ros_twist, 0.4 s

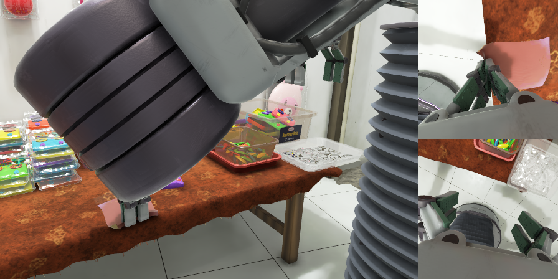R 506 -21 630, 0 0 -100, 0 -100 0, 112. L 557 402 382, 0 0 -100, 98 19 0, 2. Camera -24 567 724, 83 -48 -30, -50 -87 1

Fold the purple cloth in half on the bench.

right_twist: {linear: {x: 0.000, y: 0.000, z: 0.000}, angular: {x: 0.00, y: 0.00, z: 0.00}}
right_gripper: {position: 0.112}
left_twist: {linear: {x: -0.009, y: 0.000, z: 0.001}, angular: {x: 0.00, y: 0.00, z: 0.00}}
left_gripper: {position: 0.004}
